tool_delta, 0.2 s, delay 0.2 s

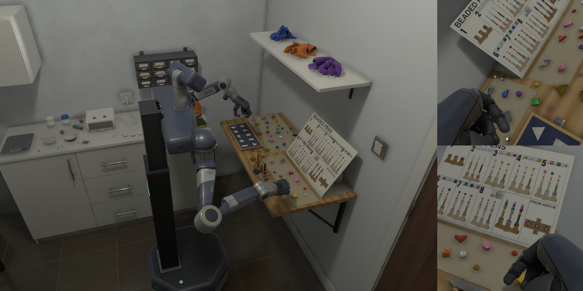R 310 1137 1259, 12 83 55, 91 -32 28, 8, tips 15 30 124, 16 63 126, 6 43 74, -10 40 66, -22 39 59. L 143 998 1740, 0 100 0, -97 0 23, 13, tips 17 -27 107, 17 -67 108, 6 -43 74, -10 -40 66, -21 -39 59. Base. Camera 2062, 0 57 82, 100 0 0

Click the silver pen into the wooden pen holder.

R494502519500501503501t500500500i500500500m500500500r500500500l500500501 L500500500500500500501t500500500i500500500m500500500r500500500l501500501 B500500500
